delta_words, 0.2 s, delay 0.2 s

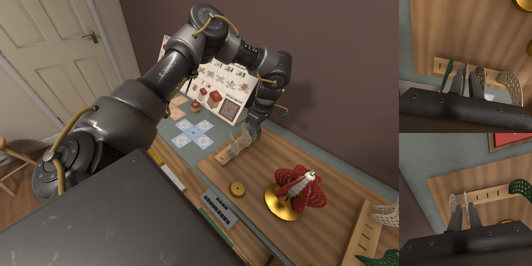R 591 440 125, 0 100 0, -75 0 -66, 16. L 236 479 466, 0 100 0, -75 0 -67, 16. Base. Camera 594, 0 72 69, 100 0 0

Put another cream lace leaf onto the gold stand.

R right 0 L right 0 tipaway 0 close 16 B500500500
